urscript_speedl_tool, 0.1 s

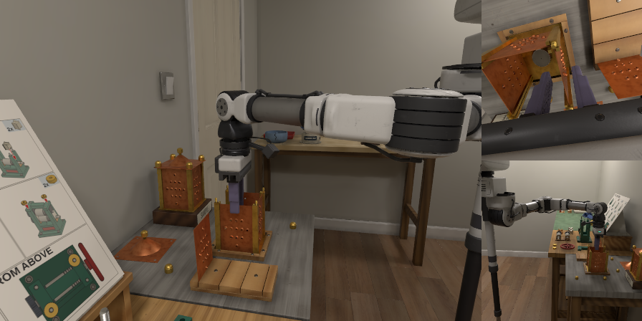R -14 265 685, 0 100 0, -24 0 -97, 28. Base. Camera 1188, 0 23 97, 100 2 0

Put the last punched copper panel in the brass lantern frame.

speedl(in_tool([0.001, 0.000, -0.077, 0.00, -0.02, -0.79]), a=5)
rq_move(189)
set_base([0.000, 0.000, 0.00])
